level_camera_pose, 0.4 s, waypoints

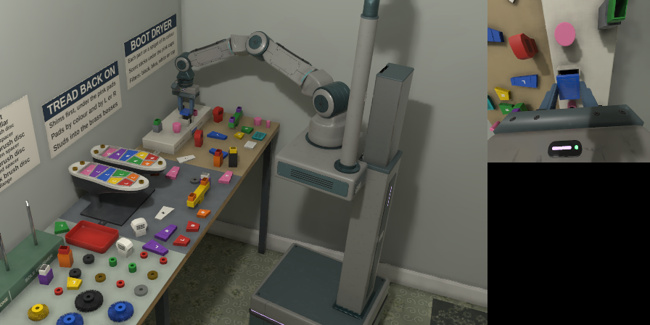R -223 1060 2164, 0 100 -1, -94 0 35, 41. Base. Camera 1174, 2 52 85, 100 -3 0
R444765791500600499406500535041 B500500500

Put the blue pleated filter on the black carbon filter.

R444767791500600499406500535036
